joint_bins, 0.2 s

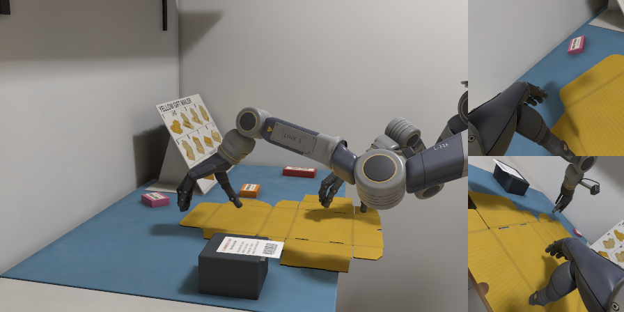R joints 45 37 -82 126 17 -82 33, 424 -47 866, 18 9 -98, 89 41 21, 90, tips 15 -6 124, 21 99 126, 4 100 125, -12 100 122, -28 100 105. L joints 6 74 -45 40 30 -66 22, 748 119 889, 3 0 -100, -100 1 -3, 96, tips 31 31 114, 23 -94 127, 3 -90 127, -15 -92 124, -32 -92 109. Torso joints 492. Base. Camera 431 1205 1253, 22 -95 -21, -97 -23 1

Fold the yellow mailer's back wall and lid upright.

128 128 128 128 128 128 128 240 128 128 128 128 128 128 128 128 128 128 128 128 128 128 128 128 128 128 128 128 128 128 255 134 128 127 128 136 129 128 136 127 128 136 128 127 136 130 128 128 128 128
